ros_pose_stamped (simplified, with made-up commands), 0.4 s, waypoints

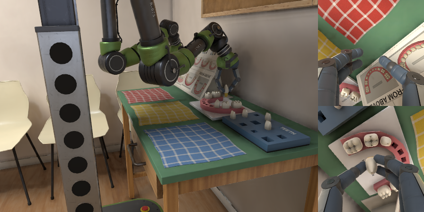R 507 -6 892, 0 0 -100, -91 42 0, 11, tips 0 -15 145, 12 13 147, -12 14 146. L 415 355 922, 0 0 -100, 76 65 0, 28, tips 0 23 145, 12 -22 146, -12 -22 147. Base. Camera -52 -913 1147, 26 92 -30, 96 -28 -4
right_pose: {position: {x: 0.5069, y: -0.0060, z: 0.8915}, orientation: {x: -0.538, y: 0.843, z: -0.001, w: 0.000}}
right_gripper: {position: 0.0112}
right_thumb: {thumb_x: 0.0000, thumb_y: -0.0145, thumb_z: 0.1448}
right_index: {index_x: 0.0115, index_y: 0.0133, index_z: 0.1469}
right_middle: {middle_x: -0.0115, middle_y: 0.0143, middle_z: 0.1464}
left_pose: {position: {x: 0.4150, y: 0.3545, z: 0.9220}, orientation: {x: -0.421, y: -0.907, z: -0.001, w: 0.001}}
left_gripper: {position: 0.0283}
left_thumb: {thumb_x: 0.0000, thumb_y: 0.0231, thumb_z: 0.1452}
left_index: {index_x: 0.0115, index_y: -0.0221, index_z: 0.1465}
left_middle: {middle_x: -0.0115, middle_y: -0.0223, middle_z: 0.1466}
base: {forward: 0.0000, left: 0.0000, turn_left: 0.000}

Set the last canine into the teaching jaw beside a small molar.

right_pose: {position: {x: 0.4638, y: 0.1072, z: 0.8867}, orientation: {x: -0.384, y: 0.923, z: -0.001, w: 0.000}}
right_gripper: {position: 0.0000}
right_thumb: {thumb_x: 0.0000, thumb_y: 0.0002, thumb_z: 0.1383}
right_index: {index_x: 0.0115, index_y: -0.0003, index_z: 0.1416}
right_middle: {middle_x: -0.0115, middle_y: 0.0027, middle_z: 0.1417}
left_pose: {position: {x: 0.4151, y: 0.3551, z: 0.9218}, orientation: {x: -0.421, y: -0.907, z: -0.001, w: 0.001}}
left_gripper: {position: 0.0286}
left_thumb: {thumb_x: 0.0000, thumb_y: 0.0235, thumb_z: 0.1451}
left_index: {index_x: 0.0115, index_y: -0.0222, index_z: 0.1464}
left_middle: {middle_x: -0.0115, middle_y: -0.0224, middle_z: 0.1466}
base: {forward: -0.0001, left: 0.0000, turn_left: 0.000}
